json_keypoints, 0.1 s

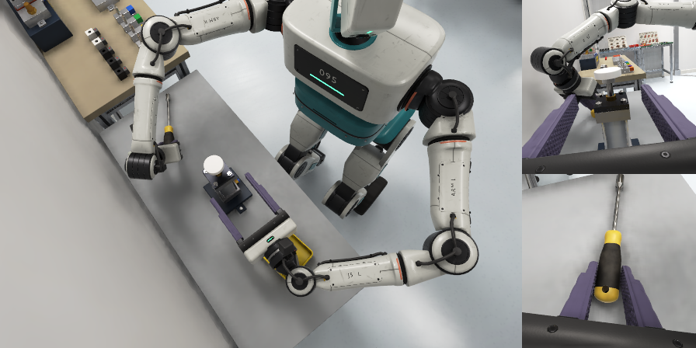R 471 -329 21, -40 -46 -79, -75 66 0, 33. L 476 -21 174, -21 -98 0, -98 21 1, 90. Base. Camera 592 265 961, -23 -31 -92, -66 75 -9
{"right": {"points": [519.1, -273.4, 115.6, 490.6, -346.0, 20.7, 450.9, -311.4, 20.7]}, "left": {"points": [500.7, 96.7, 173.3, 422.0, -9.2, 174.2, 529.5, -32.1, 173.3]}, "base": [0.0, 0.0, 0.000]}

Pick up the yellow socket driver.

{"right": {"points": [519.1, -271.3, 131.5, 478.6, -332.9, 36.2, 463.4, -319.6, 36.2]}, "left": {"points": [500.5, 96.7, 173.3, 421.8, -9.2, 174.2, 529.3, -32.1, 173.3]}}
